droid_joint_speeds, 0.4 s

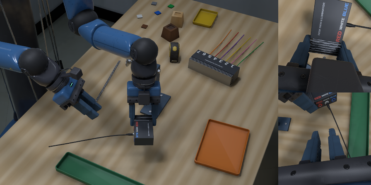R joints -43 16 89 18 -63 156, 476 233 169, 30 65 -70, 91 -42 0, 20. L joints 26 8 101 10 -96 -36, 501 374 120, 27 -6 -96, -21 -98 1, 55. Torso joints 756. Base. Camera 1295 164 1025, -70 17 -69, 23 97 1

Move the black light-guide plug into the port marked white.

[0.01, -0.02, 0.08, 0.00, -0.05, 0.01, 0.79, 0.36, 0.43, -0.70, -0.09, 0.34, 0.33, 0.52, 0.000, 0.000, 0.000, 0.000]
